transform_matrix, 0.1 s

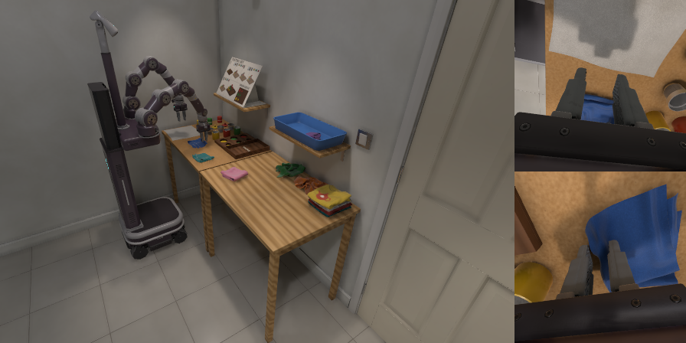R 494 -38 38, 1 1 -100, -100 1 -1, 23. L 408 178 152, 0 -4 -100, 100 4 -1, 36. Base. Camera -320 -1964 951, 49 71 -50, 83 -56 2
right matrix: -0.012 -1.000 0.008 0.494 -1.000 0.012 0.006 -0.038 -0.006 -0.008 -1.000 0.038; gripper: 0.023
left matrix: -0.037 0.999 -0.005 0.408 0.999 0.037 -0.035 0.178 -0.035 -0.006 -0.999 0.152; gripper: 0.036
base: 0.000 0.000 0.000

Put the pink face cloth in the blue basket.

right matrix: -0.013 -1.000 0.009 0.492 -1.000 0.013 0.006 -0.040 -0.006 -0.008 -1.000 0.048
left matrix: -0.184 0.983 -0.003 0.408 0.983 0.184 -0.024 0.169 -0.023 -0.007 -1.000 0.150
